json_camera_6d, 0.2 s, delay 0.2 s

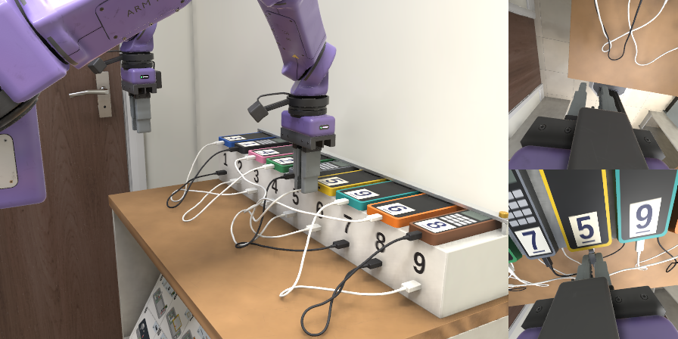R 89 25 894, 1 96 28, 47 24 -85, 11. L -242 -94 1114, 1 96 27, 47 24 -85, 26. Base. Camera 387, 0 -96 -27
{"right": {"position": [0.089, 0.025, 0.894], "rotation": [0.885, -0.136, 0.445, 0.465, 0.242, -0.851], "gripper": 0.011}, "left": {"position": [-0.242, -0.094, 1.114], "rotation": [0.884, -0.133, 0.448, 0.468, 0.239, -0.851], "gripper": 0.026}, "base": [0.000, 0.000, 0.000]}

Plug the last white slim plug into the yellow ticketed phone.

{"right": {"position": [0.093, 0.025, 0.896], "rotation": [0.885, -0.145, 0.442, 0.465, 0.238, -0.853], "gripper": 0.000}, "left": {"position": [-0.242, -0.094, 1.114], "rotation": [0.884, -0.134, 0.448, 0.468, 0.240, -0.851], "gripper": 0.026}, "base": [0.000, 0.000, 0.000]}
